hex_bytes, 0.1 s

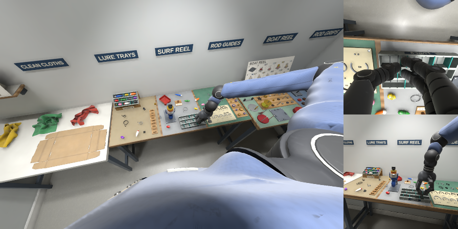R 250 863 510, -7 99 11, -98 -4 -20, 0, tips 0 -11 176, 15 9 178, -15 10 177. Head -15 56. Camera 936, 0 83 55, 100 0 0

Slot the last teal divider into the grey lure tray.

8027EB81680180A7F9FFF800800800800800800800800800800800
